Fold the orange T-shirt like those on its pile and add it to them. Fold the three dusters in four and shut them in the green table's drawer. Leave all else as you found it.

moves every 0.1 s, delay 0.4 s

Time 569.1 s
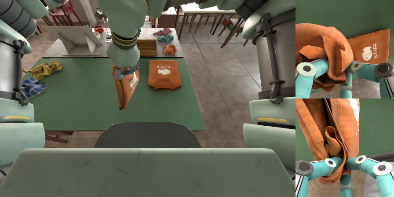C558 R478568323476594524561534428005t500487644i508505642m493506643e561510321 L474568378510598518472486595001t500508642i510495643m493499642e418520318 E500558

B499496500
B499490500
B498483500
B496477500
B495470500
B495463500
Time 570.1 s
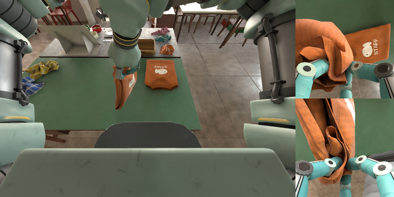C558 R479568323476594524561534428005t500487644i508505642m493506643e563510321 L475568378510598518472486595001t500508642i510495643m493499642e420520318 E500558

B490439500
B490436500
B490433500
B490431500
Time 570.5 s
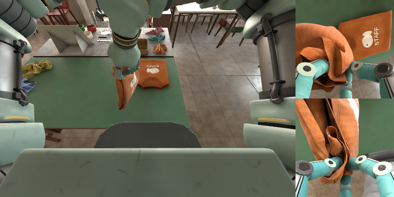C558 R478568323476594524561534428005t500487644i508505642m493506643e562510321 L474568378510598518472486595001t500508642i510495643m493499642e419520318 E500558

B490429501
B489428501
B489427500
L501498498 B489428500
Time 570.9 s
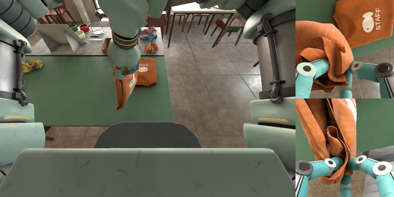C558 R478568323476594524561534428005t500487644i508505642m493506643e561510321 L474568378510598518472486595001t500508642i510495643m493499642e419520319 E500558

B489429500
B489430500
B490432500
B490435500
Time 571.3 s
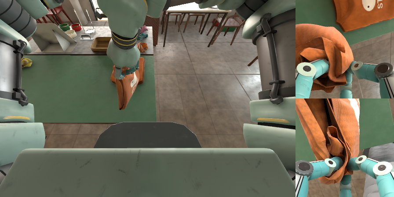C558 R478568323476594524561534428005t500487644i508505642m493506643e561510321 L474568378510598518472486595001t500508642i510495643m493499642e418520318 E500558

B491439500
B491443500
L498498499500500500500 B492447500
B493452500
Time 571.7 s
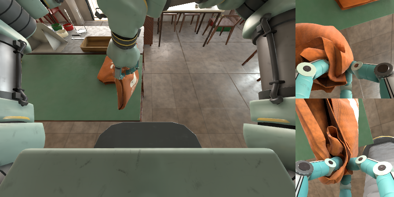C558 R478568323476594524561534428005t500487644i508505642m493506643e560510321 L474568379510598518472486595001t500508642i510495643m493499642e418520319 E500558

B494457500
L498499499 B494463500
B495469500
B496476501
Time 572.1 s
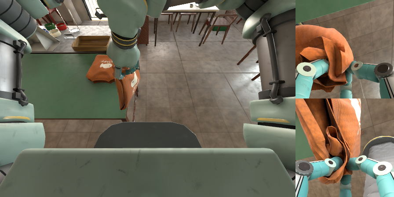C558 R478568323476594524561534428005t500487644i508505642m493506643e560510321 L474568379510598518472486595001t500508642i510495643m493499642e417520318 E500558

L497499498 B497482501
B498489500
hold
B502498502
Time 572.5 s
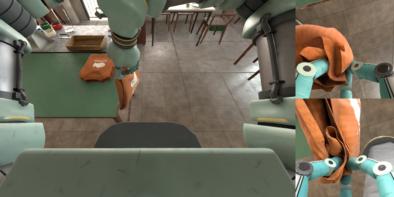C558 R477568323476594524561534428005t500487644i508505642m493506643e560510321 L473568379510598517472486595001t500508642i510495643m493499642e417520318 E500558

B505496505
B508492509
B510488512
B513485516
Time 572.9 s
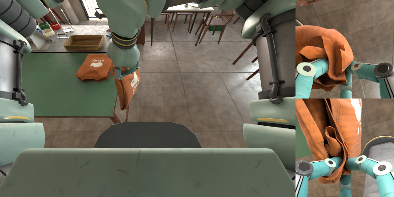C558 R477568323476594524561534428005t500487644i508505642m493506643e560510321 L473568379510598518472486595001t500508642i510495643m493499642e417520319 E500558

B516482519
B520479523
B523476526
B526473529
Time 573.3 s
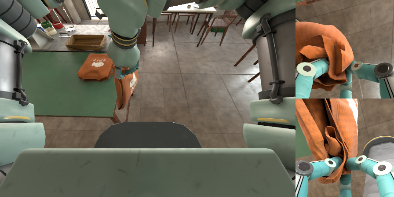C558 R478568324476594524561533428005t500487644i508505642m493506643e562510321 L474568379511598517472486595001t500508642i510495643m493499642e420520319 E500558

B528470532
B531467536
B533465539
B536463541
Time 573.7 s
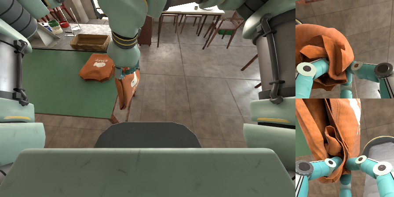C558 R478568324476594524561534428005t500487644i508505642m493506643e561510322 L474568379510598518472486595001t500508642i510496643m493499642e419520319 E500558

B538460544
B541458546
B543456549
B545454551
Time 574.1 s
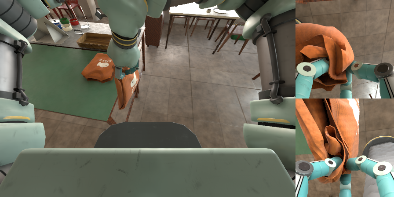C558 R478568324476594524561534428005t500487644i508505642m493506643e561510321 L474568379510598518472486595001t500508642i510496643m493499642e419520319 E500558

B547452553
B548451554
B550450556
B551448558
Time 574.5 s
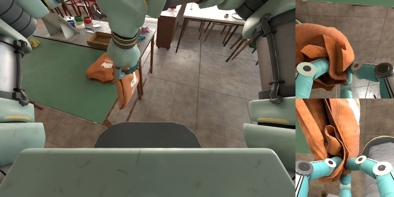C558 R478568324476594524561534428005t500487644i508505642m492505643e561510322 L474568379510598518472486595001t500508642i510496643m494499642e419520319 E500558

B553447559
B553447560
B554446561
B554445562
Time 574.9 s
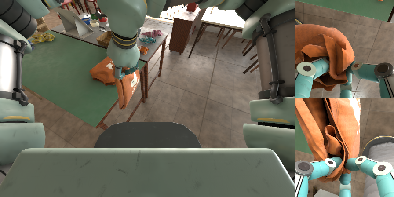C558 R478568324476594524561534428005t500487644i508505642m492505643e560510321 L474568379510598518472486595001t500508642i510496643m494499642e418520319 E500558

B555445562
B555445562
B555445561
B555445561
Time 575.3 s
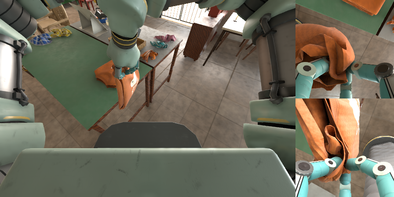C558 R478568324476594524561534428005t500487644i508505642m492505643e560510321 L474568379510598518472486595001t500508642i511496643m494499641e418520319 E500558

B554446561
B554446560
B553447559
B552448558
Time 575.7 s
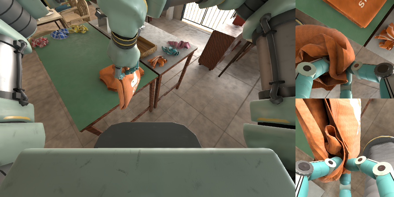C558 R478568324476594524561534428005t500487644i507505642m492505643e560510321 L474568379510598518472486595001t500508642i511496643m494499641e418520319 E500558

B550449557
B549450556
B547452554
B545454552
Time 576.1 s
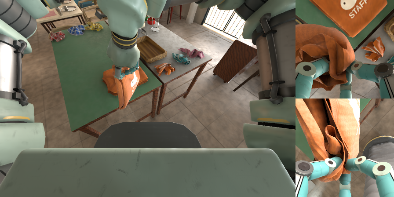C558 R478568324476594524561534428005t500487644i507505642m492505643e560510321 L474568379510598518472486595001t500508642i511496643m494499641e418520319 E500558

B543455549
B542457547
B540459545
B537462542
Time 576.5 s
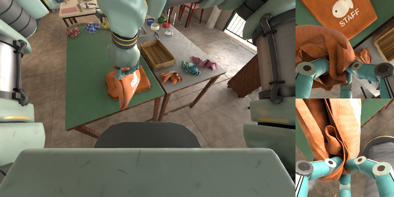C558 R478568323476594524561534428004t500487644i507505642m492505643e560510321 L474568379510598517472486595001t500508642i511496643m494499641e418520318 E500558

B534464540
B532467537
B529469534
B526472530
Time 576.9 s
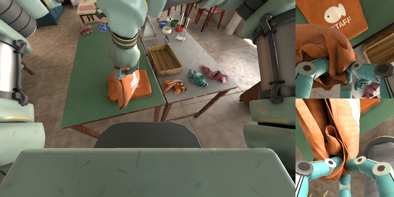C558 R478568323476594524561534428004t500487644i507505642m491505643e560510321 L474568378510598518472486595001t500508642i511496643m494499641e418520318 E500558

B523475527
B521478524
B518481521
B515484517
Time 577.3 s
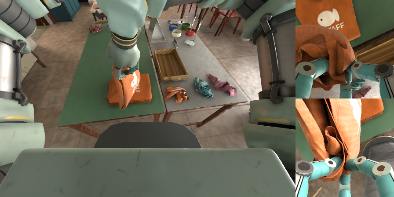C558 R478568323476594524561534428004t500487644i507505642m491505643e560510321 L474568378510598517472486595001t500508642i511496643m494499641e418520318 E500558

B511487513
B508491510
B505494507
hold
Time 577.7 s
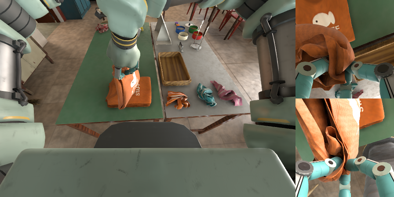C558 R478568323476594524561534428004t500487644i507505642m491505643e560510321 L474568378510598517472486595001t500508642i511497643m494499641e418520318 E500558

hold
hold
hold
hold
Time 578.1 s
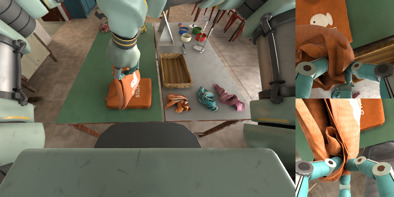C558 R478568323476594524561534428004t500488644i507505642m491505643e560510320 L474568378510598517472486595001t500508642i511497643m494499641e418520318 E500558

hold
hold
hold
hold
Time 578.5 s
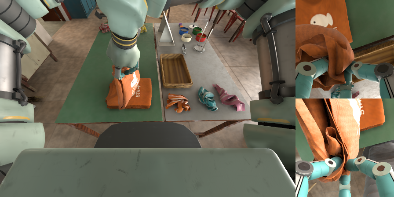C558 R478568323476594524561534428004t500488644i507505642m491505643e561510321 L474568378510598518472486595001t500508642i511497643m494499641e418520319 E500558

hold
hold
hold
hold
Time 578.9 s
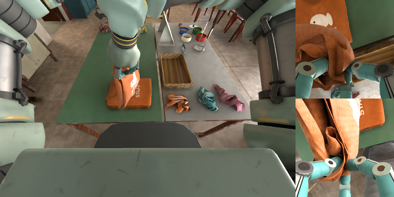C558 R478568323476594524561534428004t500488644i507505642m491505643e561510321 L474568378510598517472486595001t500508642i511497643m494499641e418520318 E500558

hold
hold
hold
hold
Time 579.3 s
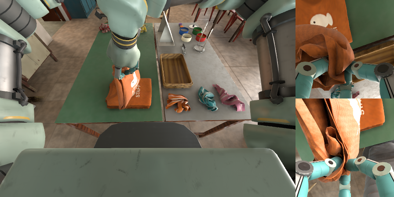C558 R478568323476594524561534428004t500488644i507505642m491505643e561510321 L474568379510598517472486595001t500508642i511497643m494499641e418520318 E500558

hold
hold
hold
B501499500
B507497502
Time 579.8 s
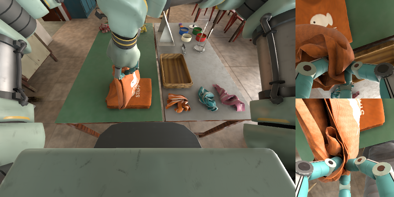C558 R478568323476594524561534428004t500488644i507505642m491505643e561510321 L474568378510598517472486595001t500508642i511497643m494499641e418520318 E500558

B517494505
B525491507
B527490507
B522493505
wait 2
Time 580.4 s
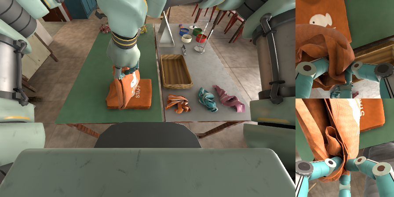C558 R478567324476594524561534429004t500488644i507505642m491505643e561510323 L474567379510598518472485595001t500508642i511497643m494499641e419520321 E500558

hold
hold
hold
hold
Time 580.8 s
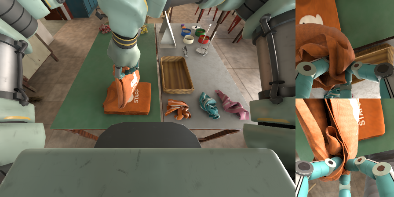C559 R478569323475594523561533428004t500488644i507505642m491505643e559510317 L473569378510598516472487595001t500508642i511497643m494499641e417520315 E500558

hold
hold
hold
hold
